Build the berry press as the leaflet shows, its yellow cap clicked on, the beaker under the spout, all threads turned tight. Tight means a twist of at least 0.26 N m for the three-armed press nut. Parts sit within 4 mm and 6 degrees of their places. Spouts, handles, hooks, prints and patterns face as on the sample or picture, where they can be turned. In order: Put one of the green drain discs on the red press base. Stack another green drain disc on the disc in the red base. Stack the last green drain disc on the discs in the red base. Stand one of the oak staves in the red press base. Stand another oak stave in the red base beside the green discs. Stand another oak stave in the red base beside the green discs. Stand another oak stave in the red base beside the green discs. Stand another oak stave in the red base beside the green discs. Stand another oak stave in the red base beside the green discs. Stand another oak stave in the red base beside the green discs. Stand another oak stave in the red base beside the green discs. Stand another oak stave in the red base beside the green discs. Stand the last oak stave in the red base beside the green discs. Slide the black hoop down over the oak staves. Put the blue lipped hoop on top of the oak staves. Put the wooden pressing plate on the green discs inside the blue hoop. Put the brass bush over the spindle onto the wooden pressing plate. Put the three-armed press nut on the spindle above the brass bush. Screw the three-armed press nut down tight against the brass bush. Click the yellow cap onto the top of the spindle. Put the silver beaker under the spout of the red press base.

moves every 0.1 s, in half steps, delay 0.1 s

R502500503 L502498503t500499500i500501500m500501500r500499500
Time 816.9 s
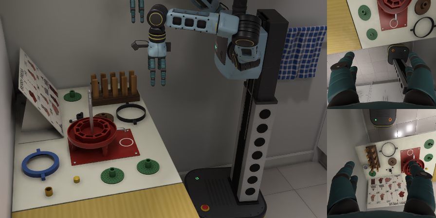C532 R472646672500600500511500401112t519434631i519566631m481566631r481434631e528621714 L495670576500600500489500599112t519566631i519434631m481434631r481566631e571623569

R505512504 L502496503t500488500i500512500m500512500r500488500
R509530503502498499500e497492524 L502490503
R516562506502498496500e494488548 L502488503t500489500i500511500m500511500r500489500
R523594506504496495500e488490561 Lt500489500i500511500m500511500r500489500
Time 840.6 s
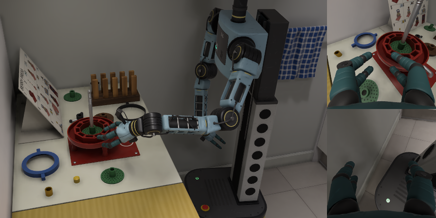C532 R581846724546572552565513425112t519434631i519566631m481566631r481434631e560735721 L448729558419550530535500594039t519528631i519472631m481473631r481528631e562714572

L535558420499482498500
L525542444
L516522470
L508510487500496500500
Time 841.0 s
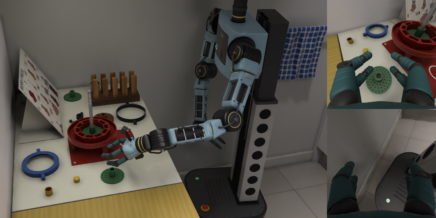C532 R581846724546572552565513425112t519434631i519566631m481566631r481434631e560735721 L454740543416550522525499597039t519528631i519472631m481473631r481528631e565715571

hold
hold
hold
hold
L501512502
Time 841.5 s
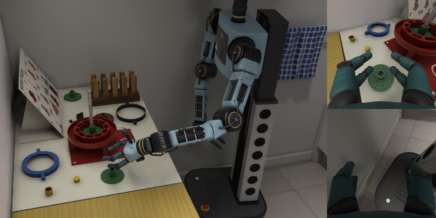C532 R581846724546572552565513425112t519434631i519566631m481566631r481434631e560735721 L454741542416550521524499597039t519528631i519472631m481473631r481528631e565715571

L501528502498500501500
L502544503
L502552503
L502550503
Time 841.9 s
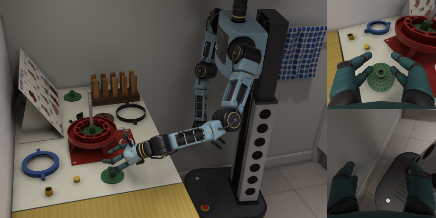C532 R581846724546572552565513425112t519434631i519566631m481566631r481434631e560735721 L454744542416550521524500597039t519528631i519472631m481473631r481528631e565716572

L502540503
L502524503
hold
hold
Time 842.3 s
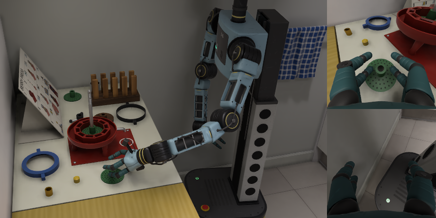C532 R581846724546572552565513425112t519434631i519566631m481566631r481434631e560735721 L454751542416550521524500597039t519528631i519472631m481473631r481528631e563717574

hold
L501498502
hold
Lt500495500i500505500m500507500r500492500
Lm500514498r500486498
Lm500515497r500485497
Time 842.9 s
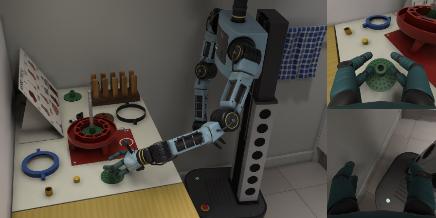C532 R581846724546572552565513425112t519434631i519566631m481566631r481434631e560735721 L454752542416550521524500597035t519525631i519474631m481476631r481525631e563717574

Lm500515497r500485497
Lm500516495r500484495
Lm500516494r500484494
Lr500484494
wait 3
L501478504
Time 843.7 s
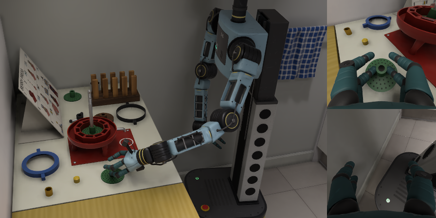C532 R581846724546572552565513425112t519434631i519566631m481566631r481434631e560735721 L454752542416550521524500597029t519523631i519477631m481482631r481518631e563717574

L498456508499498498500e514492485
L490422521499496498500
L482396537500494500500
L474378551498492501500
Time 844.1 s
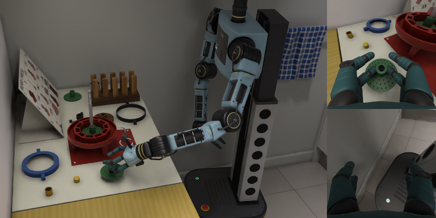C532 R581846724546572552565513425112t519434631i519566631m481566631r481434631e560735721 L453745543416551520523500597029t519523631i519477631m481482631r481518631e565716572

L472368558499492503500
L470366562501490502500
L468364560501490502500
L468364560501490502500
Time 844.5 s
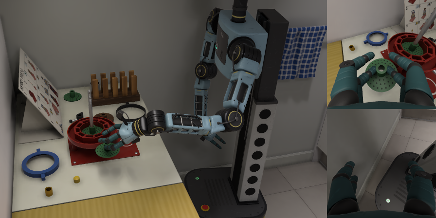C532 R581846724546572552565513425112t519434631i519566631m481566631r481434631e560735721 L448725552415550515518501598029t519523631i519477631m481482631r481518631e566714570

L468366560500490500500
L468364560500492500500
L468364560500492500500
L468364560501490502500
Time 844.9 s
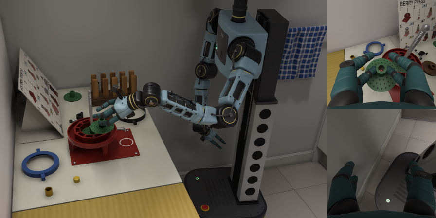C532 R581846724546572552565513425112t519434631i519566631m481566631r481434631e560735721 L443704561414551511513501599029t519523631i519477631m481482631r481518631e560709569

L470366562501490502500
L466372567499490503500
L461384575498488501500
L453422588498486501500
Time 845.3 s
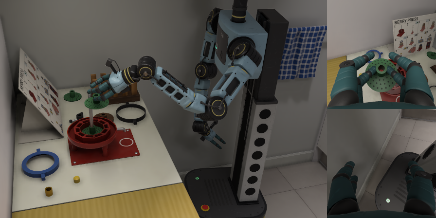C532 R581846724546572552565513425112t519434631i519566631m481566631r481434631e560735721 L438684570414550506507500600029t519523631i519477631m481482631r481518631e549702571

L451464594500484500500
L459500581501488502500
L472516558501492502500
L485516532
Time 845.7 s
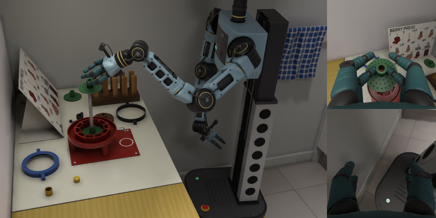C532 R581846724546572552565513425112t519434631i519566631m481566631r481434631e560735721 L430678583414550499500500600029t519523631i519477631m481482631r481518631e538697577

L496510515
hold
hold
hold
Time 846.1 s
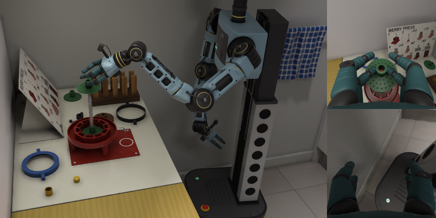C532 R581846724546572552565513425112t519434631i519566631m481566631r481434631e560735721 L429680586413550499498500600029t519523631i519477631m481482631r481518631e537699580

L502506503498498501500
L503514505
L503522505
L503528505
L504544502e517520496
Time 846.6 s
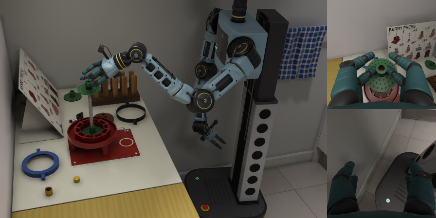C532 R581846724546572552565513425112t519434631i519566631m481566631r481434631e560735721 L429682586413550498498501600029t519523631i519477631m481482631r481518631e538700580

L504562502e523526494
L503582501
L501598502
L501608502
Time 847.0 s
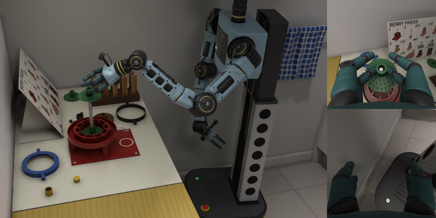C532 R581846724546572552565513425112t519434631i519566631m481566631r481434631e560735722 L429691586413550498498501600029t519523631i519477631m481482631r481518631e541704579

L502612503
L504612502
L504610502
L504596502
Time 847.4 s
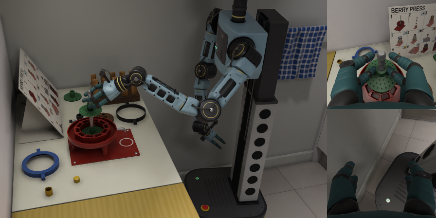C532 R581846724546572552565513425112t519434631i519566631m481566631r481434631e560735722 L429706586413550498498501600029t519523631i519477631m481482631r481518631e547711580

L504578502e519520506
L502556503
L502538503
hold
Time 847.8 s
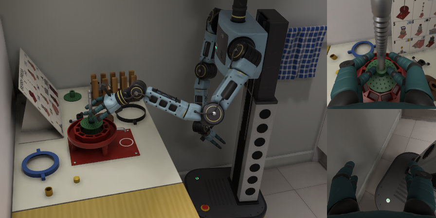C532 R581846724546572552565513425112t519434631i519566631m481566631r481434631e560735721 L429722586413550498498501600029t519523631i519477631m481482631r481518631e550715581

hold
hold
hold
hold
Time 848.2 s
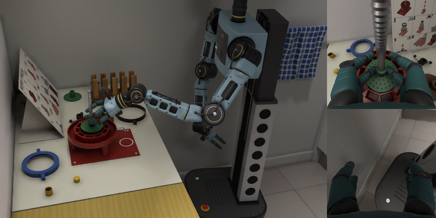C532 R581846724546572552565513425112t519434631i519566631m481566631r481434631e561735721 L429725586413550498498501600029t519523631i519477631m481482631r481518631e551716582

Lm500508497r500492497
L506498501m500499500r500499500
L518490502t500502500i500498500m500498500r500502500
L538480503t500505500i500495500m500496500r500504500
L558466504t500505500i500495500m500492500r500509500
L571448505
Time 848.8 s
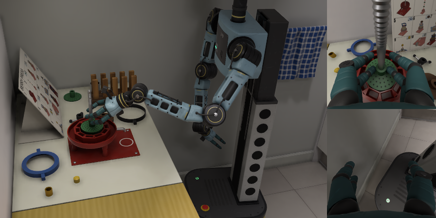C532 R581846724546572552565513425112t519434631i519566631m481566631r481434631e560735721 L431724586413550498498501600033t519525631i519476631m481479631r481520631e553716581

L560420503m500495500r500505500
L541394503e499472470
L519370504
L507360503
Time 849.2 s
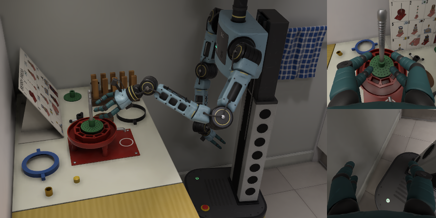C532 R581846724546572552565513425112t519434631i519566631m481566631r481434631e560735721 L440713586413549497497501600040t519528631i519472631m481473631r481527631e558716576

L504360502
L504368502
L504394502
L502422503
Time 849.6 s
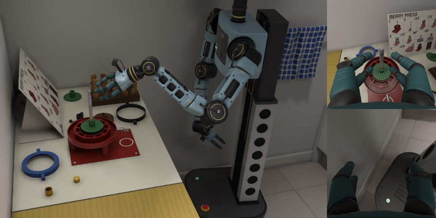C532 R581846724546572552565513425112t519434631i519566631m481566631r481434631e560735721 L441692586413550497497501600040t519528631i519472631m481473631r481527631e550708574

L502454503
hold
hold
hold
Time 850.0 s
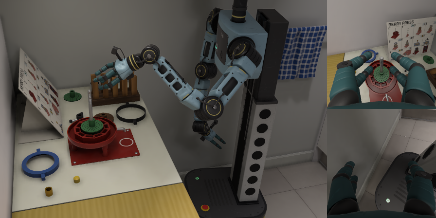C532 R581846724546572552565513425112t519434631i519566631m481566631r481434631e560735721 L441683586413550498498501600040t519528631i519472631m481473631r481527631e546704574

hold
B500500499
B502501493
B505503481
B508506467
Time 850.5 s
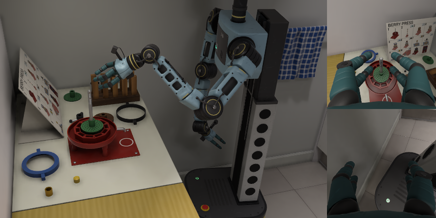C532 R581846724546572552564513425112t519434631i519566631m481566631r481434631e560735721 L441682587413550498498501600040t519528631i519472631m481473631r481527631e545704574

B512508454
B515509443
B517510434
B518511428
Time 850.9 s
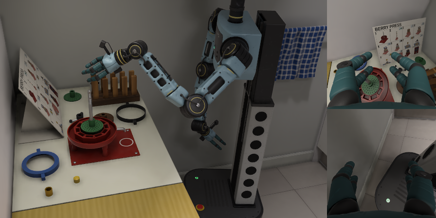C532 R583846723553572546554513417112t519434631i519566631m481566631r481434631e561735722 L426682604414550509511501599040t519528631i519472631m481473631r481527631e528704578

B520512423
B521512422
B520512423
L501498502 B519511427
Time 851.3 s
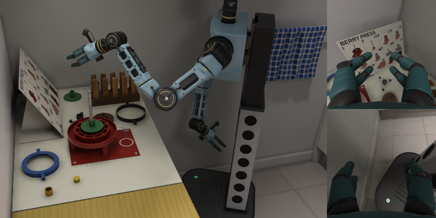C532 R585846719561572533535513407112t519434631i519566631m481566631r481434631e564735724 L406682637418550527532501595040t519528631i519472631m481473631r481527631e501704590

B517510433
B515509442
B512508453
B509506465
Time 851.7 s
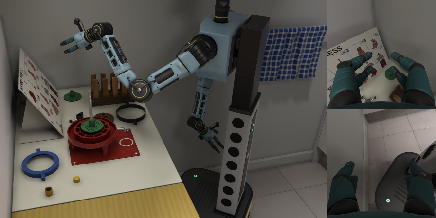C532 R586846716567572521516513402112t519434631i519566631m481566631r481434631e567735724 L395683671425550543550501587040t519528631i519472631m481473631r481527631e478704606

B505503479
hold
hold
hold
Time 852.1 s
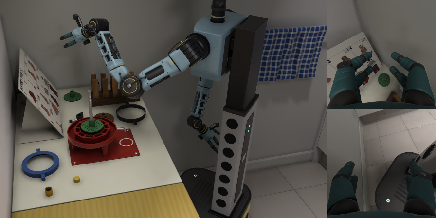C532 R586846715568572516509513401112t519434631i519566631m481566631r481434631e568735724 L392683683428550548556501583040t519528631i519472631m481473631r481527631e471704613

hold
hold
hold
hold
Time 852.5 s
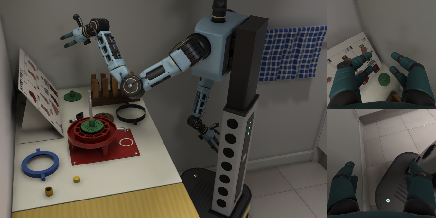C532 R587846715568572516510513401112t519434631i519566631m481566631r481434631e568735724 L393682683428550548556501583040t519528631i519472631m481473631r481527631e471704612

hold
L502514503500504500500
L499536506499508498500
L495570513498516497500
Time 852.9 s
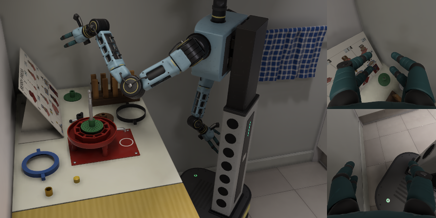C532 R586846715568572516510513401112t519434631i519566631m481566631r481434631e568735724 L393683683428550548556501583040t519528631i519472631m481473631r481527631e471704612

L492598517497522495500
L490618521497526495500
L490630521497528495500
L490634521497528495500
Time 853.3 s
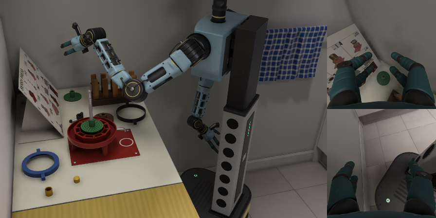C532 R586846715568572516509513401112t519434631i519566631m481566631r481434631e568735724 L391696685434552554564501577040t519528631i519472631m481473631r481527631e474708611

L490634521495528496500
L489632522495528496500
L489632522494528495500
L490626521495528496500
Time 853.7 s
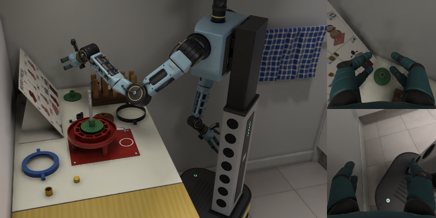C532 R586846715568572516509513401112t519434631i519566631m481566631r481434631e568735724 L389715689443555562574500567040t519528631i519472631m481473631r481527631e477712611

L491614518495526496500
L496590515496520498500
L498562511496514498500
L500534507
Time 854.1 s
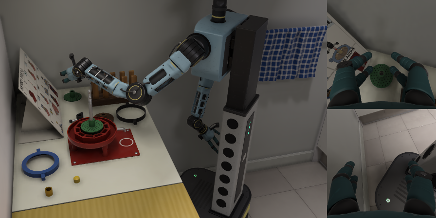C532 R586846715568572516510513401112t519434631i519566631m481566631r481434631e568735724 L388734692455558568583500555040t519528631i519472631m481473631r481527631e478714616

hold
hold
hold
hold
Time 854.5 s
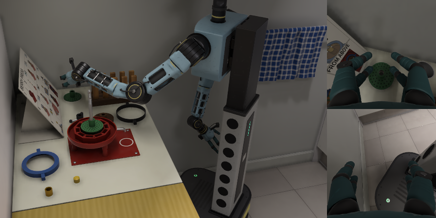C532 R586846715568572516510513401112t519434631i519566631m481566631r481434631e568735724 L387741693458559569586500552040t519528631i519472631m481473631r481527631e477713618

L503512501
L503528501
L503546501
L503554501
L504550499
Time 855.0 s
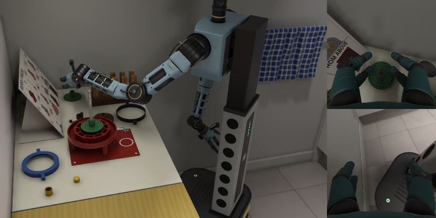C532 R586846715568572516510513401112t519434631i519566631m481566631r481434631e568735724 L387744693458559569586500552040t519528631i519472631m481473631r481527631e478714619

L503540498
L504524499
hold
hold
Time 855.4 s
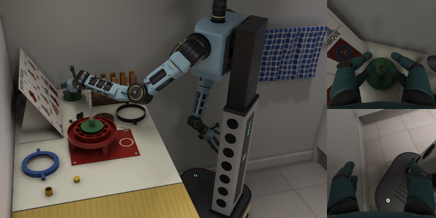C532 R586846715568572516510513401112t519434631i519566631m481566631r481434631e568735724 L387751693458559569586500552040t519528631i519472631m481473631r481527631e479715620

hold
hold
Lt500495500i500505500m500510501r500490501
Lm500515498r500485498
Lm500516497r500484497
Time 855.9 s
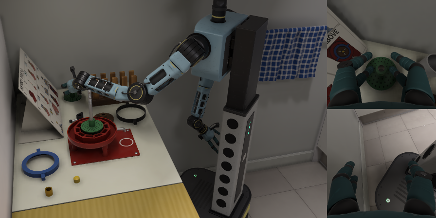C532 R586846715568572516510513401112t519434631i519566631m481566631r481434631e568735724 L387752693458559569586500552036t519526631i519474631m481476632r481523632e479716620

Lm500516496r500484496
Lm500518493r500482493
hold
hold
